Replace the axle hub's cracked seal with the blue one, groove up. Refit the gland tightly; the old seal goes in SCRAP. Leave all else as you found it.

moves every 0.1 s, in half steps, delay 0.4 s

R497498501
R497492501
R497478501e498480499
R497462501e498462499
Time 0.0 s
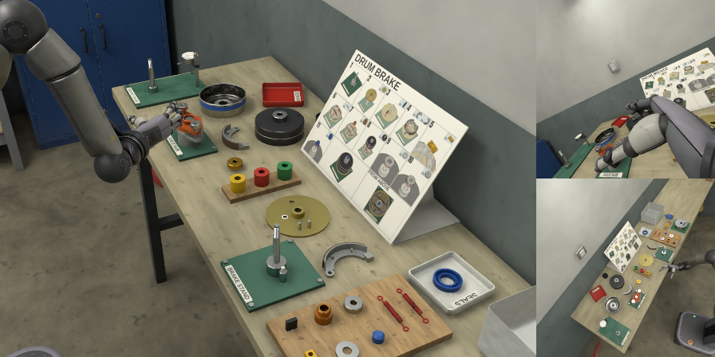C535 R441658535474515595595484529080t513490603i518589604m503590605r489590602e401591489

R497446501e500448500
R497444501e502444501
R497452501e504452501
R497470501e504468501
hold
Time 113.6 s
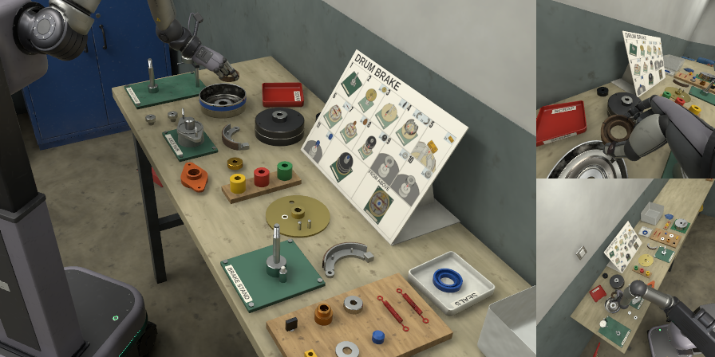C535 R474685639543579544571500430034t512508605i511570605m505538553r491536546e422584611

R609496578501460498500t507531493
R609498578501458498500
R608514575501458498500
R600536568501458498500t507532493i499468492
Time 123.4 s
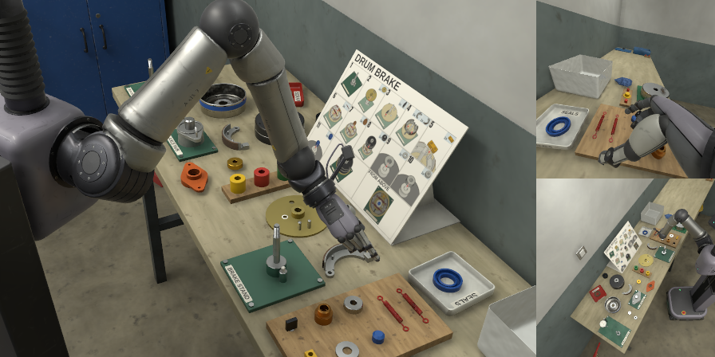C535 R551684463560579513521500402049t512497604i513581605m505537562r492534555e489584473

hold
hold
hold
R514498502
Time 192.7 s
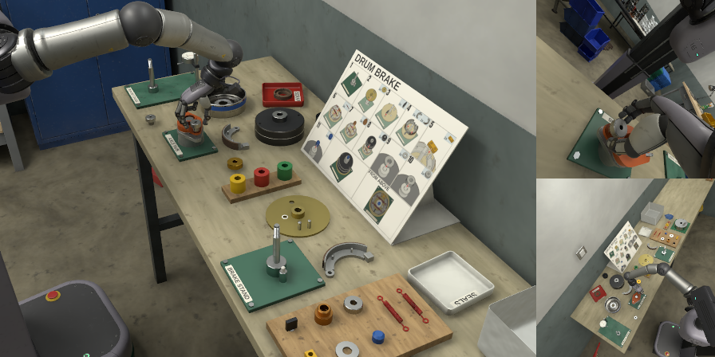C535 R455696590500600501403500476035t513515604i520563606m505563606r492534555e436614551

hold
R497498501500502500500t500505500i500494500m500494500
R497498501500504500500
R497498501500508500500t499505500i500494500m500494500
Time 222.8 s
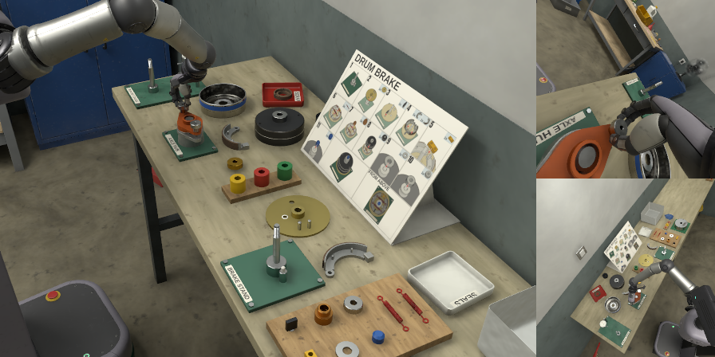C535 R444696613501600500463500593020t512522604i520555605m506555604r492534549e433602543

R497498501498658499500r500501499
R497498501498656499500e461484601
R497498501499656497500
R497498501499656497500
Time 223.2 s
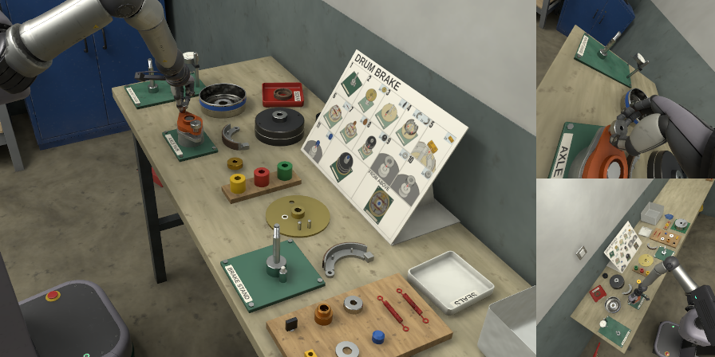C535 R444696613499600501538499592020t512522604i520554605m506555604r492535548e428593547

R497498501499658497500
R497498503500658500500
R497498503500658500500
R497500503500658500500
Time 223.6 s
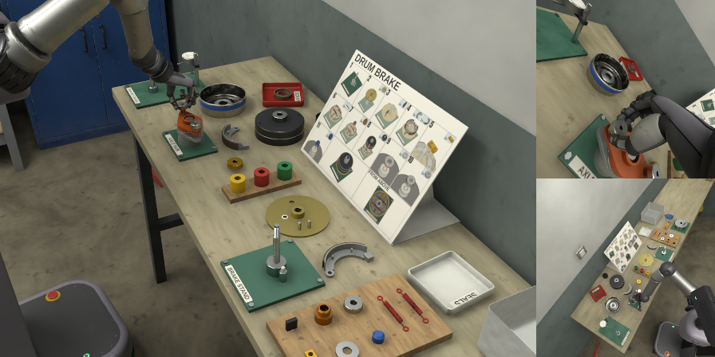C535 R444696613500600501595500530020t513522604i520555605m506555604r492536547e422592562

R497500503500658500500
R497498503502658501500
R497498503502656501500
R497498503502656501500
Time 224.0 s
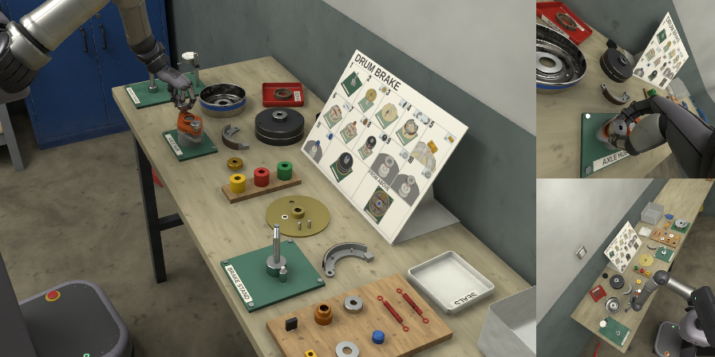C535 R444696612501600500584500446020t514521604i520555605m506554604r492536547e420599574

R499500504502654501500
R499500502502636501500
R499498502502612501500
R499498502500572500500
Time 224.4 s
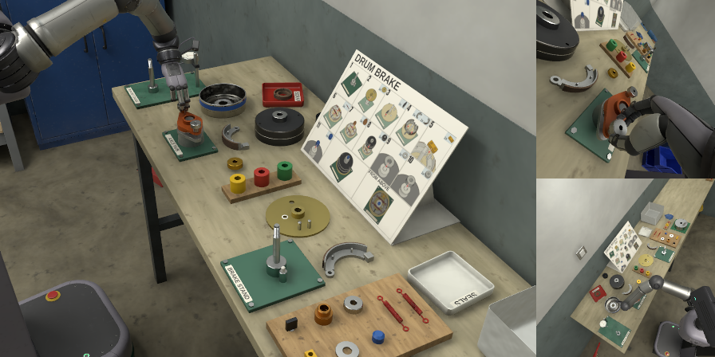C535 R444696613501600500513500401020t513521604i520555605m506554604r492536547e423611578

Rt504518495i498493498r500501500
hold
hold
hold
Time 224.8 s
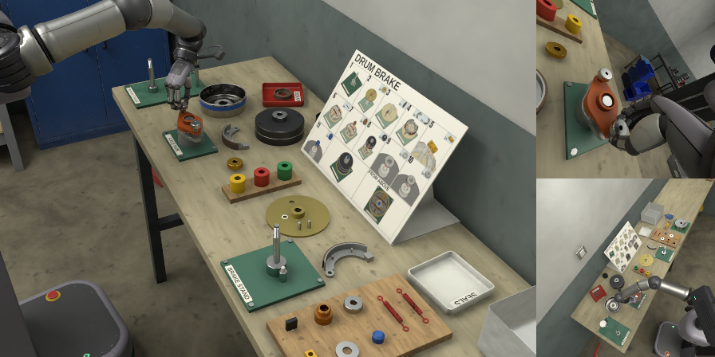C535 R444696613500600500443500418020t513521604i520555605m506554604r492536547e427618575

R499498502503492499500t503514496i499494498m499497499
R500498500503482499500t501505499i500498500m500499500
R497498501503458499500t500499500i500501500m500501500
R497500501502434501500t500498500i500502500m501502500
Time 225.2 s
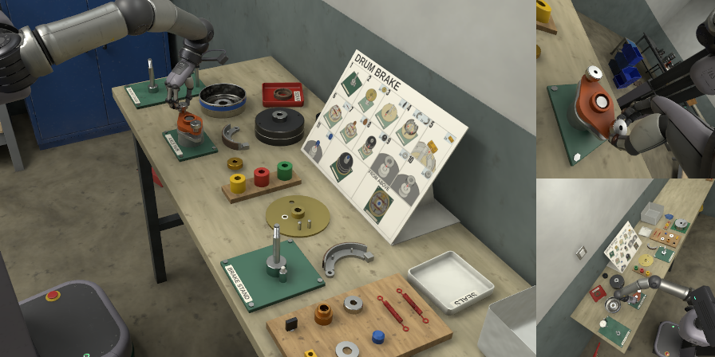C535 R444696613500600499435499424020t514521604i520555605m505555604r492537547e427619575

R499500502502398501500t500497500i500503500m500503500e476468522
R499500504500370500500t499497500i500505500m500504500
R499498502501350498500t499496500i500505500m500505500r500498503
R497498501499342497500t499498500i500504500m500505500r500499504
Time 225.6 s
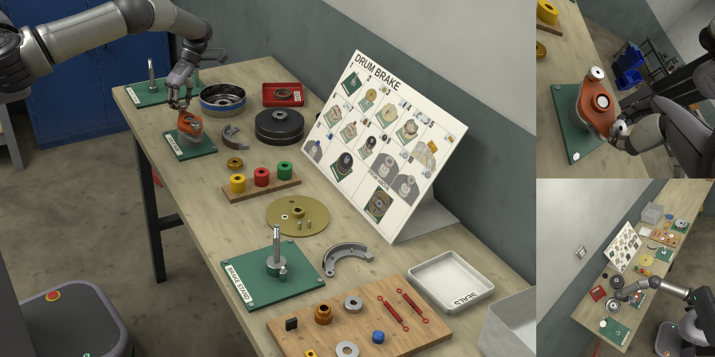C535 R444696613500600500445500417024t514519604i520556605m505556605r492537547e426617576

R497498501500340500500r500499504
R497498501498338499500r500499505
R497498501498340499500i500501500
R496498501498340499500r500499503
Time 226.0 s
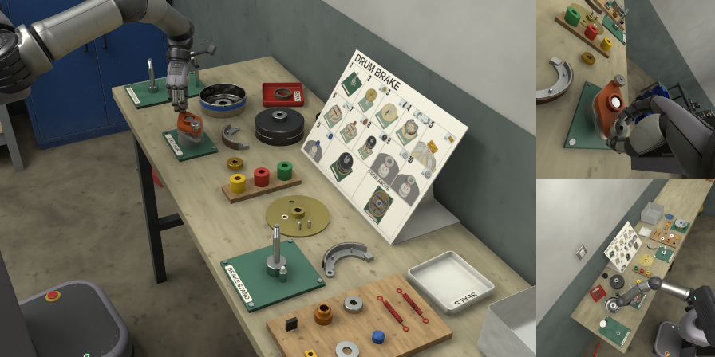C535 R444696613501600500522500403033t513515604i520562605m505561605r492535550e422609578

R496498499498340499500
R494498500497340501500
R494498500499338502500
R494498500499338502500
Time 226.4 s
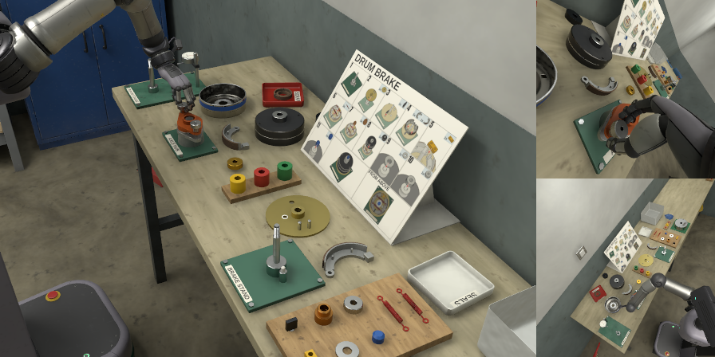C535 R444696613501600500585499447035t513515604i520563605m505563605r492534554e421598572

R494500500500338500500
R496500499500340500500
R496500499500340500500
R499498497501340498500
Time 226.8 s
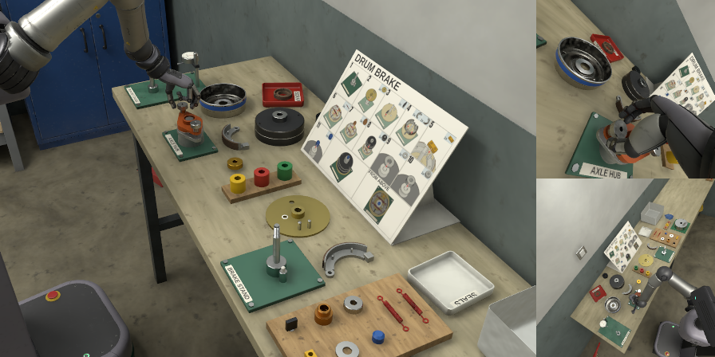C535 R444696613500600500595500532035t513515604i520563605m505563605r492534555e423591559

R501500498501340498500
R501500496501340498500e534564492
R501500496498340499500
R499500497498338499500
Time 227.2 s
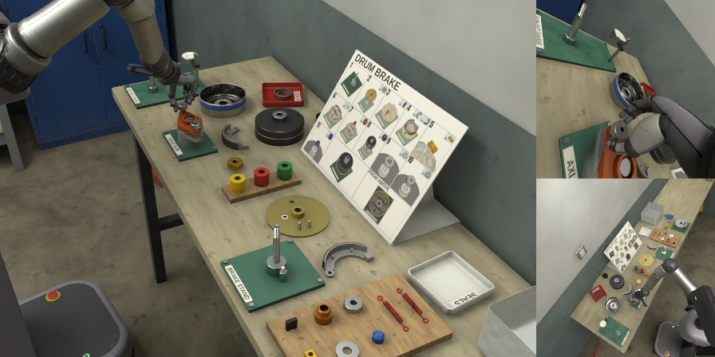C535 R443696614500600500523500597035t513515604i520563605m505563605r492534555e429595545

R498498499497338501500
R496498499497340501500
R496498499497340501500
R496498499499344502500
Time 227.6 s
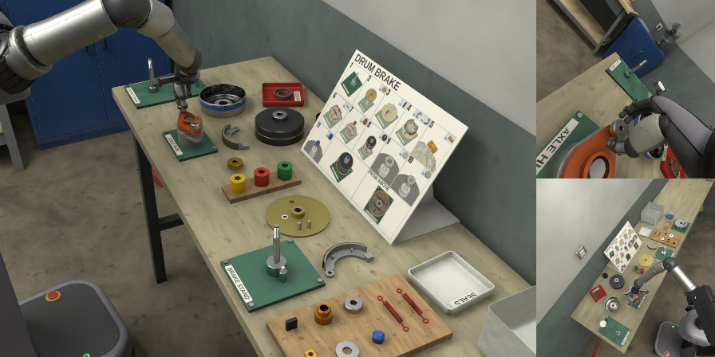C535 R444696613501600500448500586035t513515604i520563605m505563605r492534555e434605546

R496496501499362502500
R496496501497388501500
R496496501497428501500
hold
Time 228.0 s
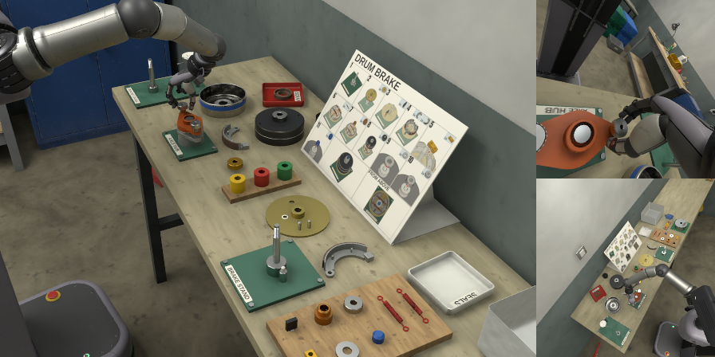C535 R444696613501600500401501513035t513515604i520563605m505563605r492534555e433615562

hold
hold
hold
hold
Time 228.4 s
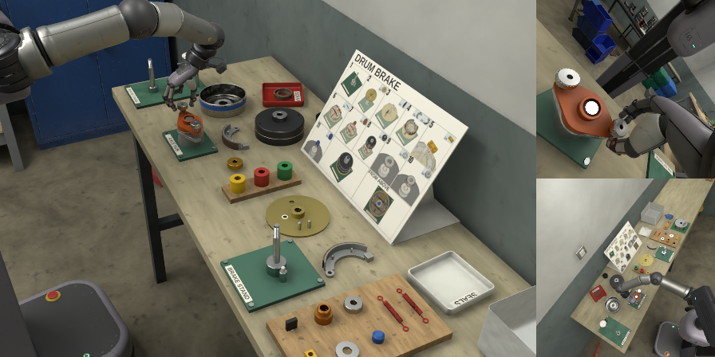C535 R444696613500600500411500455035t513515604i520563605m505563605r492534555e430619571

R498498499501502498500t500505500i500495500m500493501
R498498499501504498500m500491501
R498498499501508498500t500505500i500495500m500495500
R496498499500512500500t499504500i500495500m500496500
R498498499500520500500t499504500i500495500m500499499
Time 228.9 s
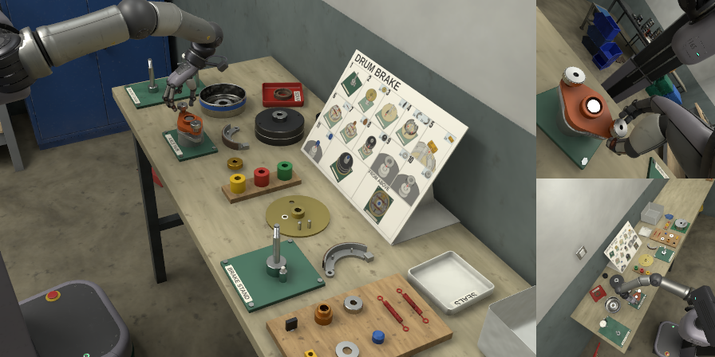C535 R444696613500600500412500453035t513515604i520563605m505563605r492534555e429619571

R498498499500530500500t500505499i500498500m500496499
R498498499500552500500t502512497i499496499m500492497r500500498
R498498499500574500500t503518494i499493497m499490496
R498498499502606501500r500500497
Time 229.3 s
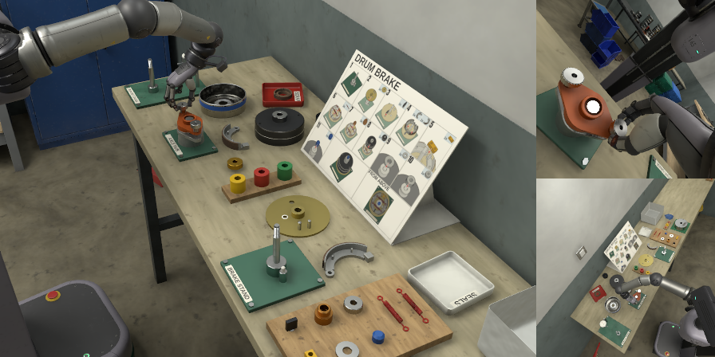C535 R444696613500600500410500457024t513520605i520557605m505557606r492534555e430618570

R498498499502630501500t503519494i499491497m500489496
R496498499502648501500t502518495r500500498
R496498499502654501500r500500498
R496498501502658501500e496432410
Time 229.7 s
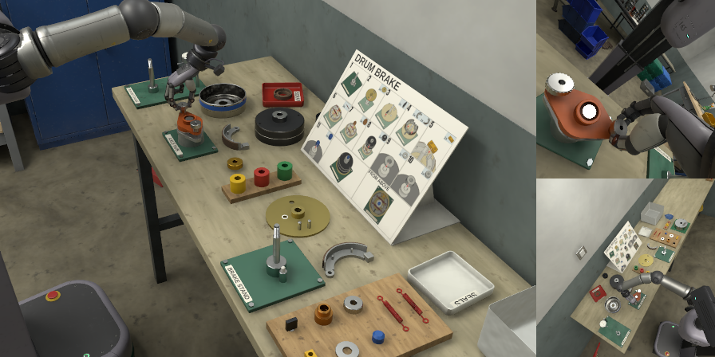C535 R444696613501600500400501492020t513522604i520556605m505555605r492534553e433616564

R497498501502658501500t504518494i498492498r500500498
R497498501502658501500
R497498501500658500500r500501498
R496498499500658500500
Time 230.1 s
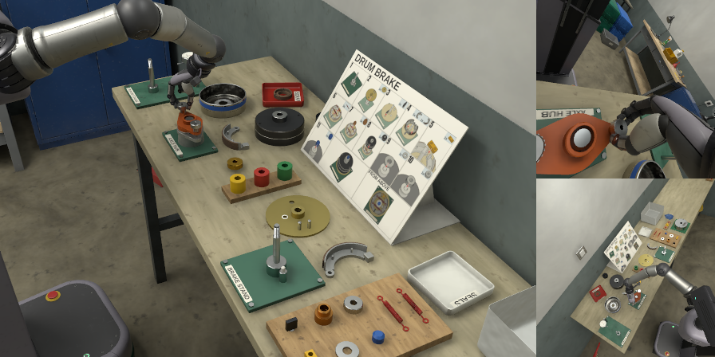C535 R444696613501600500420501560020t512522604i521555605m506555605r492534551e435608547

R496498499500658500500
R496498499500658500500e460456569
R496498499500658500500t504520494r500501499
R496498499500658500500
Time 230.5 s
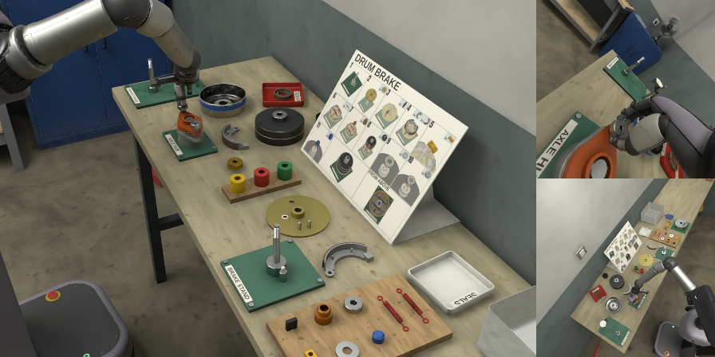C535 R444696613500600500506500600020t513521604i520554605m506554605r492535548e431597543

R496498499499658497500e454496609
R496498501499656497500
R496498501498656499500
R495498503500656500500
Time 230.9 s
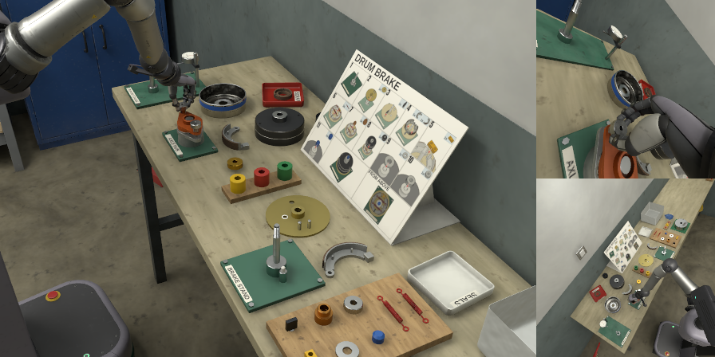C535 R444696613499600501574500568020t513521604i520554605m506554605r492535548e424591556

R495498503500658500500
R497498503500658500500
R497498503501658503500
R497498503502658501500
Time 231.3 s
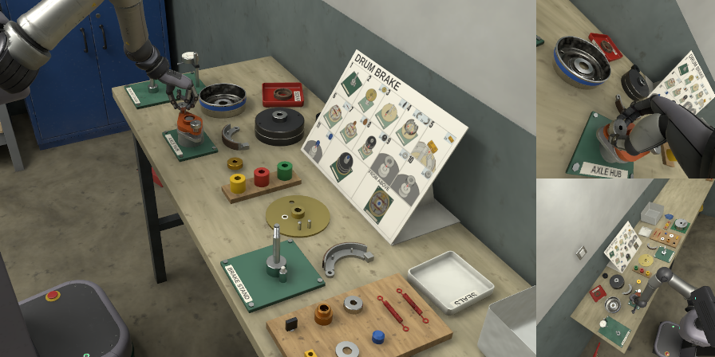C535 R444696612501600500597500476020t514521604i520555605m506554605r492536547e419594570

R497498503502658501500
R497498503502658501500
R499498504502654501500
R499498504502636501500
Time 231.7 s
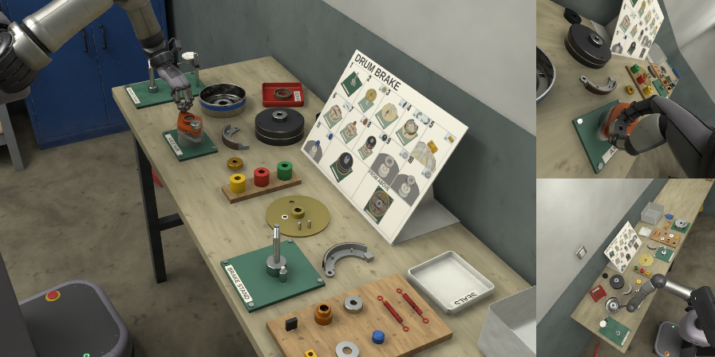C535 R444696612501600500553500415020t514521604i520554605m506554605r492536547e421605577

R499498502500610500500
R499498502500572500500e520526479
hold
hold
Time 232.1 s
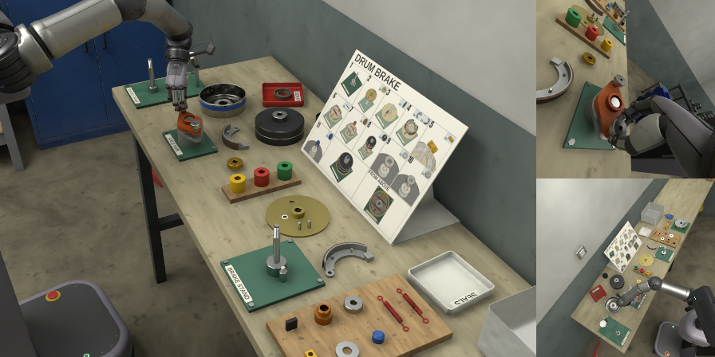C535 R444696613501600500470500405020t514521604i520555605m506554605r492536547e425615577

hold
hold
hold
R500498500503492499500t501510498i499496499m499496499
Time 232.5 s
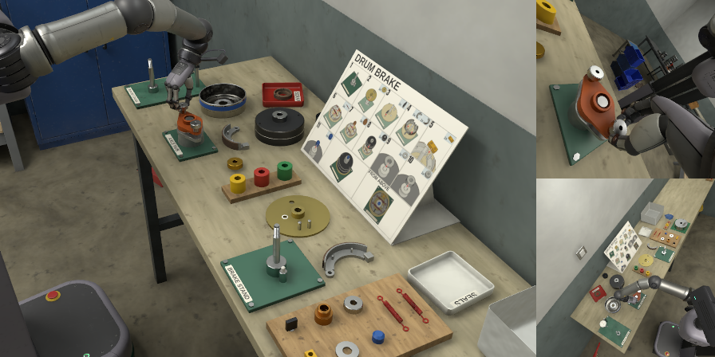C535 R443696613500600499435499424020t514521604i520554605m506554605r492536547e427619575

R500498500503482499500t500499500i500499500m500499500
R499498502503458499500t500499500i500502500m500501500
R499500502502432501500t500498500i500503500m501503500
R499500502500398500500t500497500i500504500m500504500
R499500504500370500500t500495499i500506500m500508499r500499502
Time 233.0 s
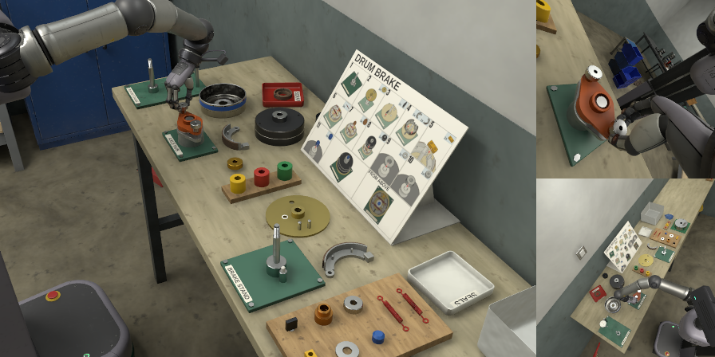C535 R444696613500600499436499423021t513520604i520555605m505554605r492536547e427618575

R497498501501350498500t499497500r500499504
R497496501500342500500m500504500r500499505
R498496499498340499500t499500500i500502500r500499505
R497496501498340499500t500501500r500499504e487428470
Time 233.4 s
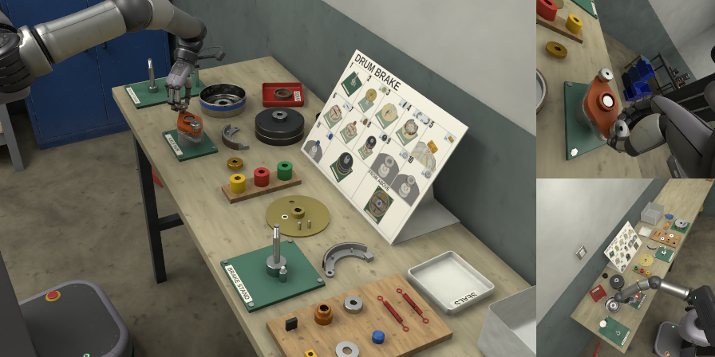C535 R444697613500600500470500405028t513517605i520558605m506558606r492536547e425615577

R497498501498340499500t500501500
R496498501498340499500
R496498499498340499500r500500501
R494498498500340500500
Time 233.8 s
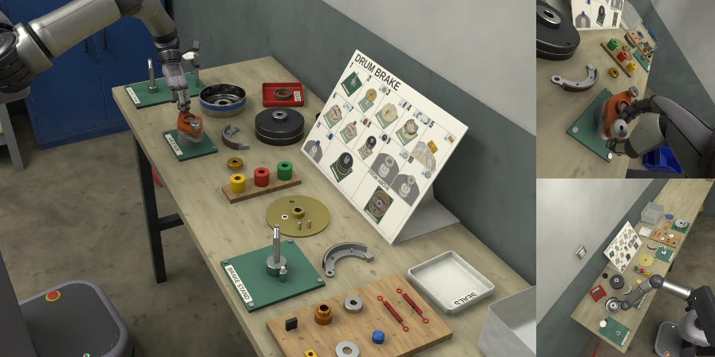C535 R444696613500600500553500415035t513515604i520563605m506563605r492534553e422604574

R494500500500340500500
R494500500499340502500
R494500500498338499500
R496498501500338500500
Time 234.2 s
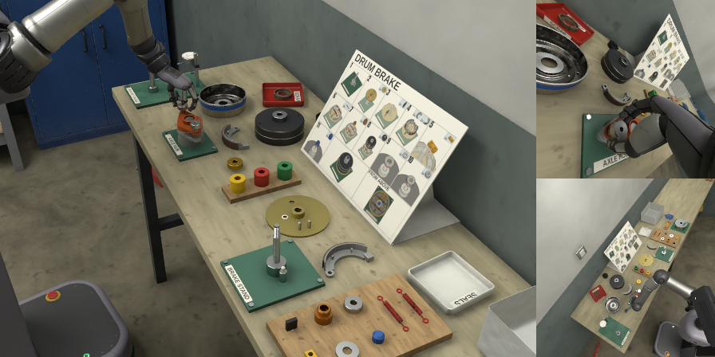C535 R444696613501600500599499488035t513515604i520563605m506563605r492533555e422594565

R496500499500338500500
R499498497500340500500
R501500496499340497500e532552466
R501500496499340497500
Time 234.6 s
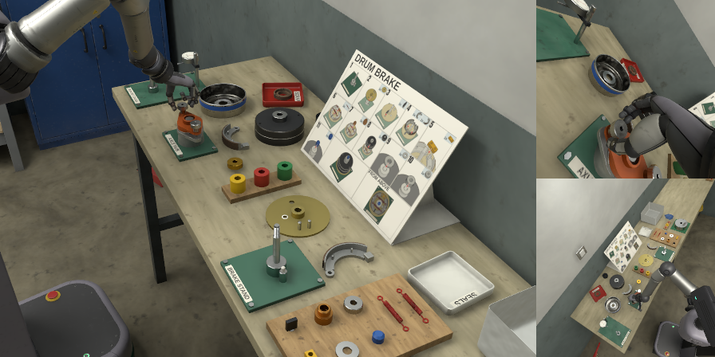C535 R444696613500600500571500570035t513515604i520563605m506563605r492533555e427592550

R501500498500340500500
R498498499500340500500e521568557
R499498497497340501500
R496498499497340501500
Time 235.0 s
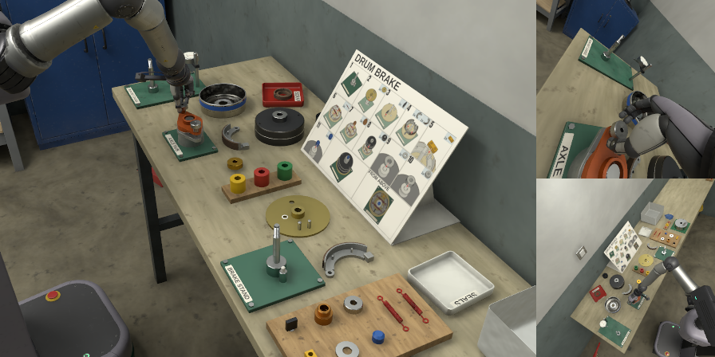C535 R443696613501600500490500599035t513515604i520563605m506563605r492533555e432600543

R496498499497338501500
R496498501499342502500
R496496501499362502500
R496496501497390501500
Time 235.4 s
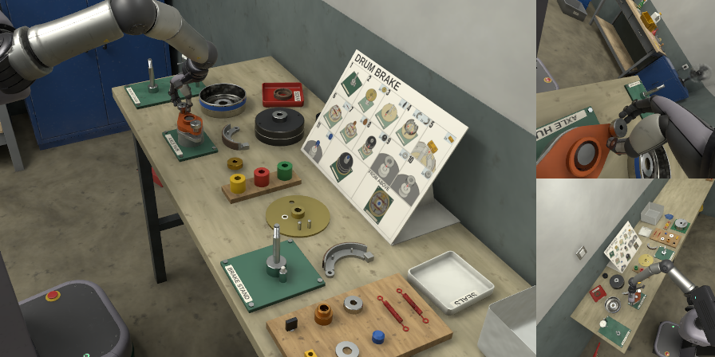C535 R444696613501600500416501555035t513515604i520563605m506563605r492533555e434610554

R496496499498430499500
hold
R496498499500486500500
hold
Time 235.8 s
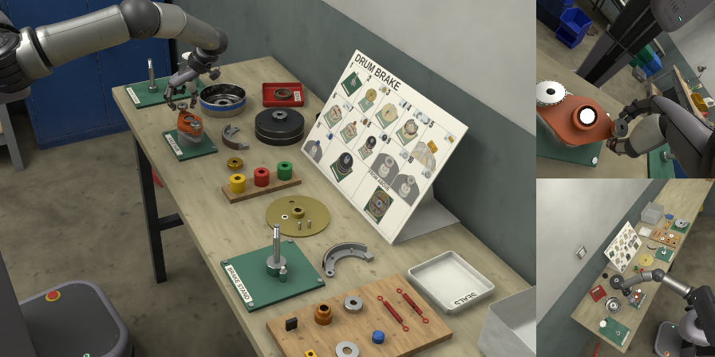C535 R444697613500600500405500467035t513515604i520563605m506563605r492534555e431618569

hold
hold
R497498501500502500500t500505500i500492500m500495500
R497498501500504500500i500490500
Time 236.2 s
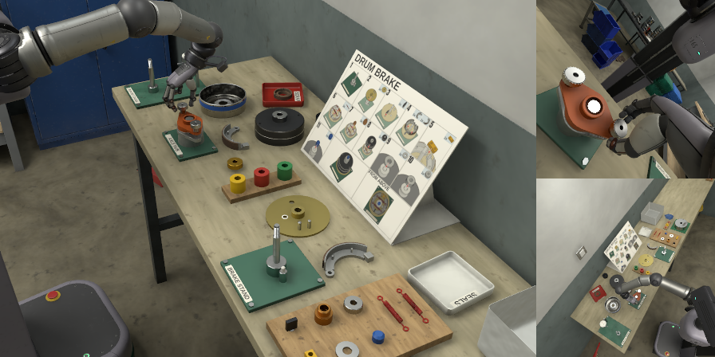C535 R444696613500600500412500453035t513515604i520563605m506563605r492533555e429618571

R497498501500508500500t500505500i500495500m500495500
R497498501500512500500t500504500i500497500m500495500
R497498501500520500500t500502500m500499500
R497498501500530500500t500506499i499496499m500498499r500500498
R498498499500552500500t501510497i499494498m499496498
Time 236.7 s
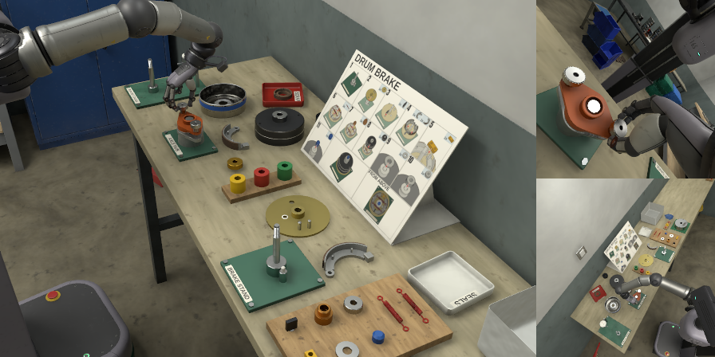C535 R444696613500600500411500454025t513519604i520556605m506559605r492534555e429619571

R498498499501574498500r500500497
R498498499501606498500t502512497i499492498m500494498
R497498501501630498500t502513497r500500498
R497498501502648501500i499491498r500500498
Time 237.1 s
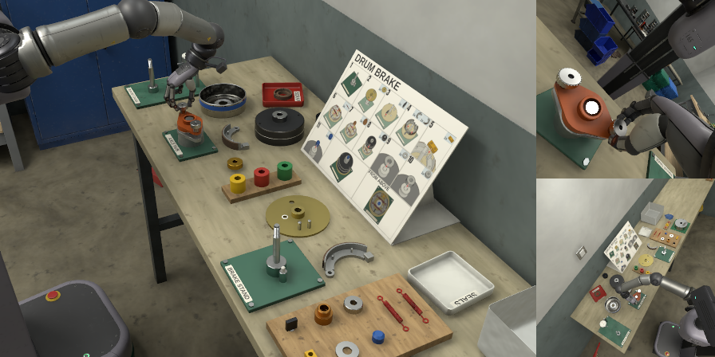C535 R444696613500600500407500464023t512521605i520556605m506557605r492534554e431618569

R497498501501656503500r500500498
R497498501501658503500t503514497i498492498r500500498e496434410
R497498501502658501500t503516496i498491498m499494498r500500498
R497498501500658500500t504518495i498491497r500501498
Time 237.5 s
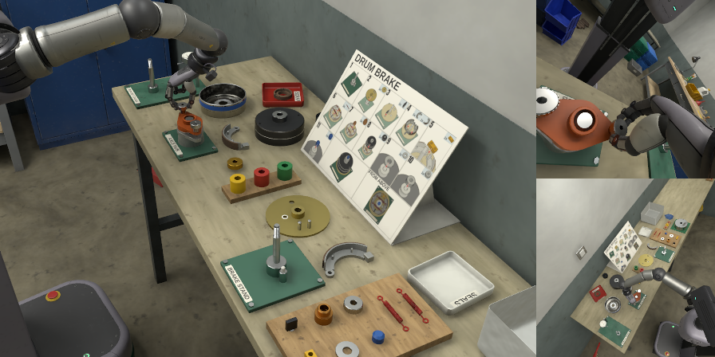C535 R444696613501600500402501521021t512522604i521555605m505555605r492534552e434612556

R497498501500658500500t504519494m500494498
R497498501502658501500i498491497r500501499
R497498501501658498500m500494498e469452536
R497498501501658498500
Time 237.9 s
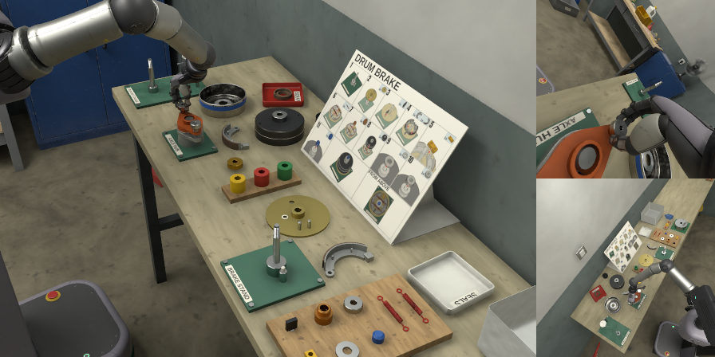C535 R444696613500600500453500588020t511521604i520554605m505555604r492534549e433602544

R498498499498656499500t505519495r499501499
R498498499498656499500
R497498501499656497500
R497498501499658497500e464516602
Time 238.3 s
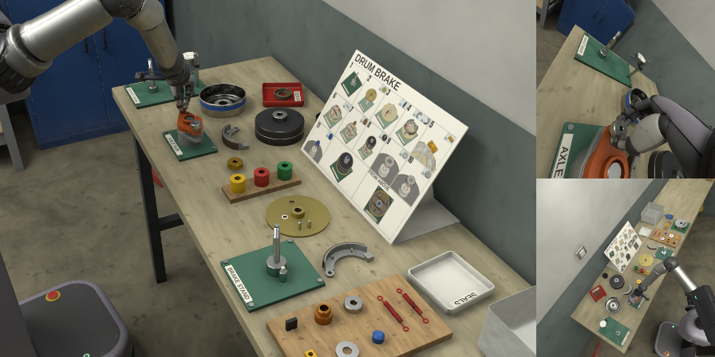C535 R444696613499600501538500592020t511521604i520554605m505555605r492535548e428594547

R497498501499658497500
R497500503500658500500
R495500503500656500500
R495500503500656500500
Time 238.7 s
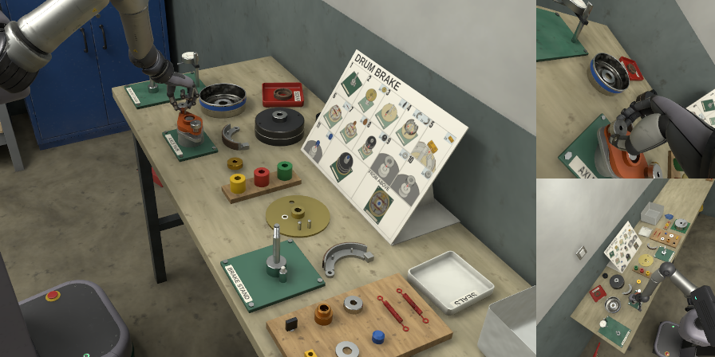C535 R444696613500600500595500530020t512521604i520554605m505555605r491536547e422592563

R496500505500656500500
R496500505502658501500
R497500503502658501500
R497500503502658501500
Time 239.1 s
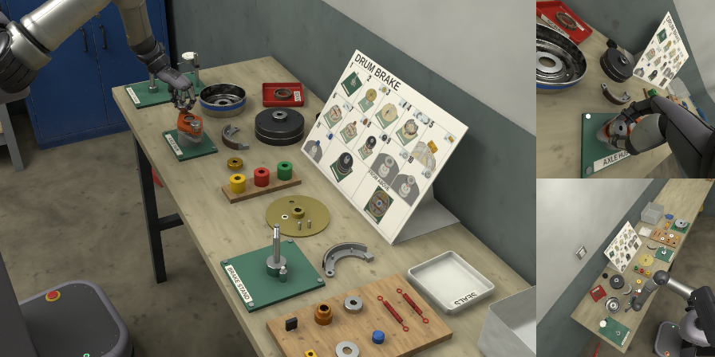C535 R444696613501600500578500437020t513521605i520554605m505554605r491536547e421600574

R497500503502654501500
R497498503502634501500
R497498501500610500500t505518494i498489496
R497498501499570502500
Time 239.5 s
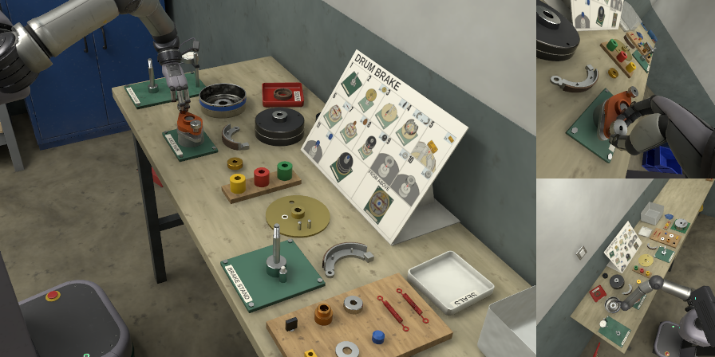C535 R444697613501600500501500400020t512522604i520554605m505555605r491536547e423612578

hold
hold
hold
hold
